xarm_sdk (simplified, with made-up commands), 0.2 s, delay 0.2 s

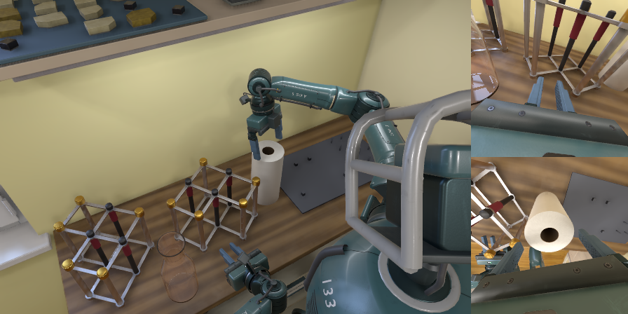R 440 -392 233, -20 2 -98, -11 -99 0, 110. L 411 -107 59, 87 -38 -31, -40 -92 0, 24. Base. Camera 123 308 906, 38 -62 -69, -85 -52 -1
right.set_servo_cartesian([439.9, -391.6, 232.9, 179.8, 11.6, -6.5])
right.set_gripper_position(847)
left.set_servo_cartesian([411.0, -107.5, 59.2, -179.4, -71.7, -24.3])
left.set_gripper_position(185)
base.move(0.0, 0.0, 0.0)

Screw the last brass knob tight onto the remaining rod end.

right.set_servo_cartesian([438.3, -392.1, 193.1, 179.8, 11.6, -6.6])
left.set_servo_cartesian([411.1, -107.5, 59.1, -179.4, -71.7, -24.4])
